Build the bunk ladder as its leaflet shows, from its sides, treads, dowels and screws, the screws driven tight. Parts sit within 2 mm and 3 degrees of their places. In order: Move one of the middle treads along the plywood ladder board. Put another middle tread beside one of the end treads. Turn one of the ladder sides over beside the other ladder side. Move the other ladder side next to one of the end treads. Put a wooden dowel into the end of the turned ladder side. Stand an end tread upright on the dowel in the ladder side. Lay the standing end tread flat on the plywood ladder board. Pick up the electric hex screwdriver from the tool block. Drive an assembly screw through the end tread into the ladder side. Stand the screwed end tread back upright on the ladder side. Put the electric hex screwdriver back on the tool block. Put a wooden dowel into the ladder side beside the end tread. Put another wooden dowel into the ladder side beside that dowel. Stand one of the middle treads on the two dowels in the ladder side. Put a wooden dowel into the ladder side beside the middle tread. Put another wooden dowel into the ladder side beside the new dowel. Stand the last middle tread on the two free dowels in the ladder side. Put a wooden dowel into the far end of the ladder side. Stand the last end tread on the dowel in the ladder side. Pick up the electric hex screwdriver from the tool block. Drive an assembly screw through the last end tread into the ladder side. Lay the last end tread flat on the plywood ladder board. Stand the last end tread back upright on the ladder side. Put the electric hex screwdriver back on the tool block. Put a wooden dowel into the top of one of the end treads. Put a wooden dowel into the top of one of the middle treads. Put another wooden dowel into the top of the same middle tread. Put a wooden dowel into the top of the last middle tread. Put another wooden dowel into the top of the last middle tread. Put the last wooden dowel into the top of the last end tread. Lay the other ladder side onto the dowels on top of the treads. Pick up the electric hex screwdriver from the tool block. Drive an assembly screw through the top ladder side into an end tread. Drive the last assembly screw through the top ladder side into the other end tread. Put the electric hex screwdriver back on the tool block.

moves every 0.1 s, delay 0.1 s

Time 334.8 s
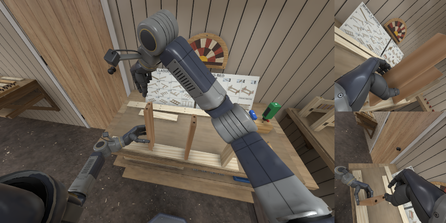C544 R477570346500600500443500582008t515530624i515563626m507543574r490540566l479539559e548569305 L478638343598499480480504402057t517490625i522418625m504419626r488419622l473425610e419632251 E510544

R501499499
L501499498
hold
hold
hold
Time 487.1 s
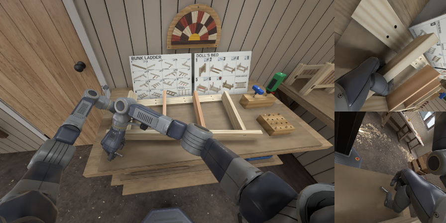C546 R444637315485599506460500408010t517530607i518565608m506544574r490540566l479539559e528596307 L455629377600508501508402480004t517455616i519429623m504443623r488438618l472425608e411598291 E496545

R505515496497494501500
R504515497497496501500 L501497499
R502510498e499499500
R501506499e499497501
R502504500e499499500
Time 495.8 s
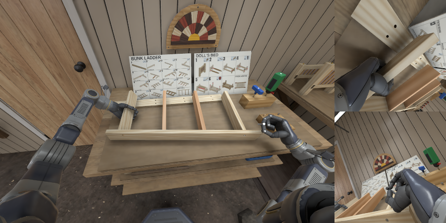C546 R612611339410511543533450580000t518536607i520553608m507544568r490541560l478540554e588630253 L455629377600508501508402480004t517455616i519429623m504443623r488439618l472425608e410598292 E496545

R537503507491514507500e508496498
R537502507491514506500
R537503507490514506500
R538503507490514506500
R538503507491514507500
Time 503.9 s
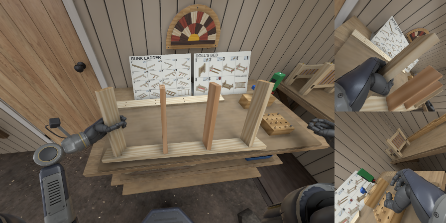C546 R671611343448517584585502552011t517529607i518566608m506543574r490540566l479539559e606616253 L456600327599503517517482403004t516455616i519430623m504443623r488439618l473425608e439639234 E496545

R502481495 L503501484510501500500
R500490497 L503501484510501501500
L503502484509501501500
R500498499 L503503484509501500500
L503503485509502500500t502477490i501530490m501508496
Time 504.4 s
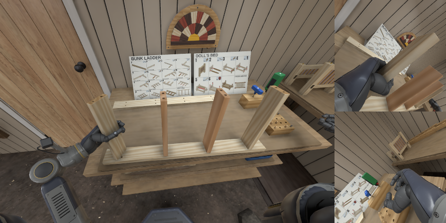C546 R672604341448517584585502552011t517529607i518566608m506543574r490540566l479539559e608615252 L457600319598502517517501402004t516455616i519430623m504444623r488439618l473425608e457639234 E496545

L503503486508502501500
L502502489506501500500i499528491
L502501492505501500500t502475489i493523494
R499499499
Li495527491
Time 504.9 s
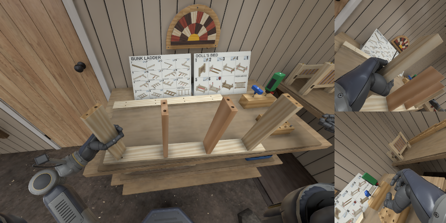C546 R672604341448516584585502552011t517529607i518566608m506543574r490540566l479539559e607615252 L457600313598501518517514402003t516456616i524431623m505445622r488439618l474425608e465637234 E496545

L502503498t502477491i497530490m500506498
hold
hold
Lt502476490i498527491l502508500
hold
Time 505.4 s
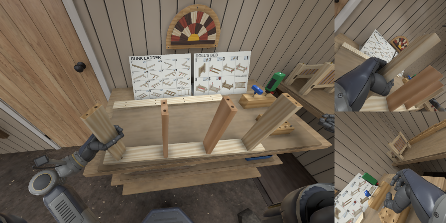C546 R672604341448516584585502552011t517529607i518566608m506543574r490540566l479539559e607615252 L457600313598501517517514402004t517456616i522431622m504444622r488439618l473425608e465637234 E496545

Li498529490
hold
hold
Li499527492
hold
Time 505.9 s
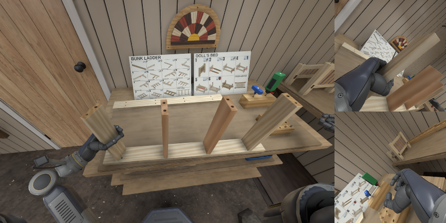C546 R672604341448516584585502552011t517529607i518566608m506543574r490540566l479539559e607615252 L457600313598501517517514403003t517456616i521432622m504444622r488439618l473425608e465637234 E496545

hold
hold
Li498529490
Rt500495500i499504500 L502504499498502498500t501483493i499521494m500505498l502505500
Rt498487501i498513500 Lt500495498i500506499m500501499r500501500l500502500
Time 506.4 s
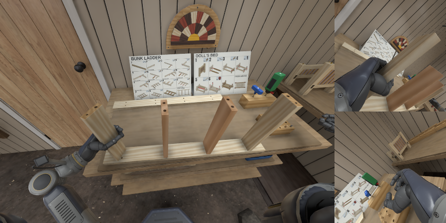C546 R672604341448516584585502552011t517528607i518566608m506543574r490540566l479539559e607615252 L457600313598501517517514402004t517456616i522431622m504444622r488439618l473425608e464637234 E496545

Rt497482509i498520512 L501503499t500501500i500499500m500499500r500499500l500499500
Rt498480516i498524517 L500502500499501499500t499502500i500498500m500498500r500498500l500498500
Rt502482515 L500501501498500499500t499502500i500498500m500497500r500496500l500497500
Rt501489509 L499500501t499505502i500497501m500495501r500495501l500497500
Rt500496503 L499499501499500500500t499522507i499485503m500478502r500483503l500489501
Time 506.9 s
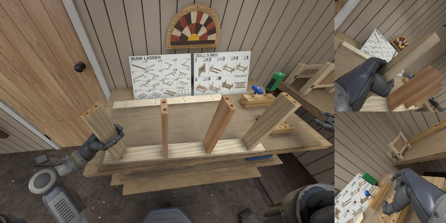C546 R672604341448516584585502552052t516503623i515595625m506544574r490540566l479539559e607615252 L457600314599501517517512402011t516460616i523427622m504441622r488436618l473421608e463638234 E496545

Rt498498501 L499499501499500500500t499538507i498476502m500476502r500475503l500486499
Rt499499500 L498499501t500549503i498467498m500472502r500473503l500481495
Lt500534500i499482499m500473500r500478501l500485494
Lt500516499i500491499m500480500l499491496
Lt499502501i500501501r500491500
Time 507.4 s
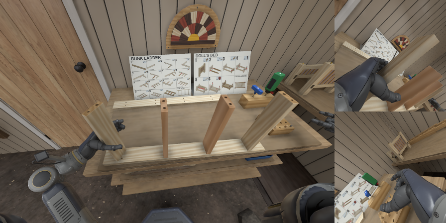C546 R672604341448516584585502552054t515500625i515595625m506544574r490540566l479539559e607615252 L456600315599501517517511402096t516510623i521393624m504404626r488403622l473399604e461638234 E496545

Li500503501
Lr500497500
hold
hold
hold
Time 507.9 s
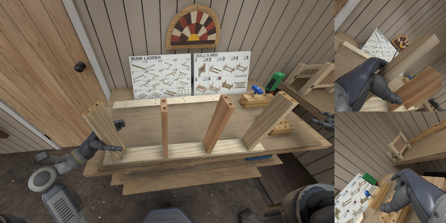C546 R672604341448516584585502552055t515500624i515595625m506544574r490540566l479539559e607615252 L456600315599501517517511402096t515510623i521396625m504397625r488396622l472397603e461638234 E496545

hold
hold
hold
hold
hold
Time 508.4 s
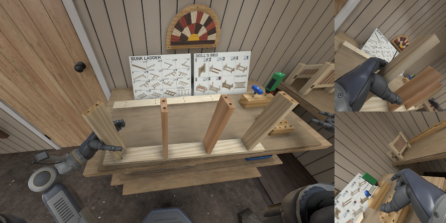C546 R672604341448516584585502552055t515500624i515595625m506544574r490540566l479539559e607615252 L456600315599501517517511402096t515510623i521396625m504397625r488396622l472397603e461638234 E496545

hold
hold
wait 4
L496500498
L489500497
L482499496
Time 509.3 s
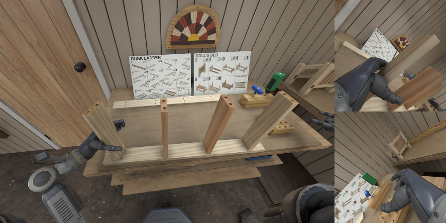C546 R671604341448516584585502552055t515500624i515595625m506544574r490540566l479539559e607615252 L454600315599501517517511402096t515510623i521396625m504397625r488396622l472397603e459638234 E496545

L475499495
L470499494
L469500494
L469500494
L468499495500501500500
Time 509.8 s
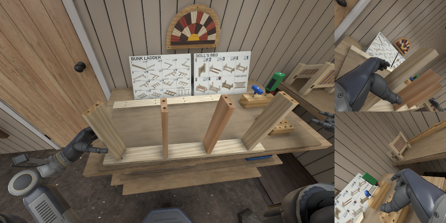C546 R672604341448516584585502552055t515500624i515595625m506544574r490540566l479539559e608615252 L441600312599501517517511402096t515510623i521396625m504397625r488396622l472397603e446639234 E496545

L466499497500504500500
L460501502499508500500
L455502506498512499500
L452501510498515499500
L451501512498517500500
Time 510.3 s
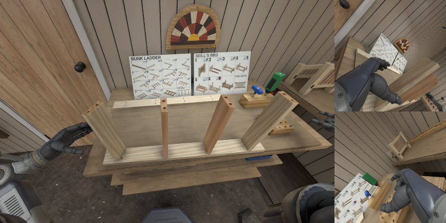C546 R672604342448516584585502552055t515500624i515595625m506544574r490540566l479539559e608615252 L420600313600501502502508400096t515510623i521396625m504397625r488396622l472397603e415632236 E496545

L452501512498517500500
L457500510498514499500
L469500507498510499500
L482500504499506500500
L492500501
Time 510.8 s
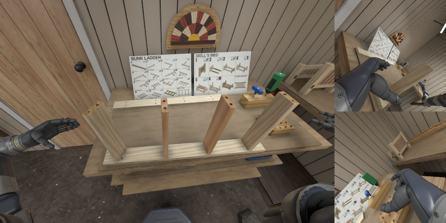C546 R672604341448516584585502552055t515500624i515595625m506544574r490540566l479539559e608615252 L399600317597500477477505403096t515510623i521396625m504397625r488396622l472397603e394615249 E496545

L498500499500501500500
hold
hold
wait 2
L499500499
L499501499
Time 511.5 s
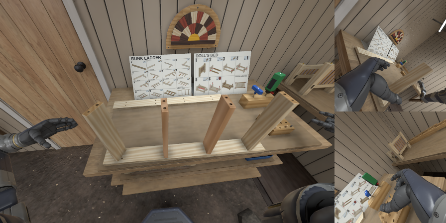C546 R672604341448516584585502552055t515500624i515595625m506544574r490540566l479539559e608615252 L398600318597500475475505403096t515510623i521396625m504397625r488396622l472397603e394614250 E496545

L499501499
Le497498498
hold
hold
B500499500
